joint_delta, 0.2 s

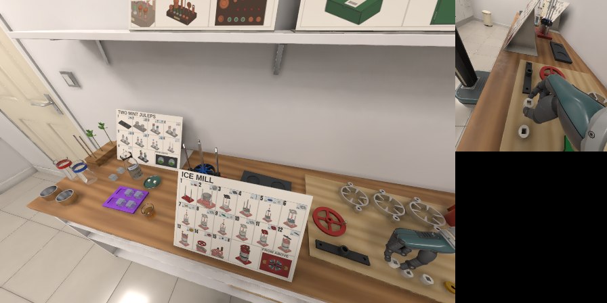R joints 67 73 -92 56 138 -88 -90, 402 -463 62, -35 16 -92, 34 94 4, 10, tips 15 30 125, 16 65 125, 7 45 67, -10 42 59, -22 40 53. Torso joints 708. Base. Head 14 40. Camera 135 15 639, 74 19 -65, 25 -97 0

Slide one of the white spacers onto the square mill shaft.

R514505490508502499505490t500506499i501495499m500500500r500500500l501500500
